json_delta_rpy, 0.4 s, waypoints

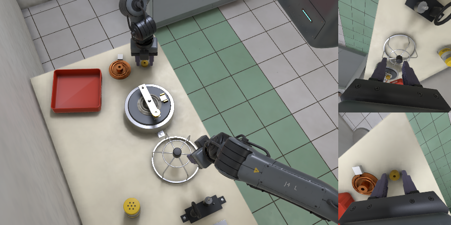R 373 -282 27, 0 -1 -100, -93 37 -1, 39. L 382 168 167, 10 -33 -94, 96 28 0, 43. Base. Camera 642 432 1219, -20 -37 -91, -91 41 4

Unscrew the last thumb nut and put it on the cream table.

{"right": {"position": {"x": 2.9, "y": 11.3, "z": 88.9}, "rotation": {"roll": 0.2, "pitch": 0.3, "yaw": -22.4}, "grip": 0.41}, "left": {"position": {"x": -0.1, "y": 0.0, "z": -0.1}, "rotation": {"roll": 0.1, "pitch": 0.1, "yaw": -0.1}}, "base": {"forward": 0.0, "left": 0.1, "turn_left": 0.0}}
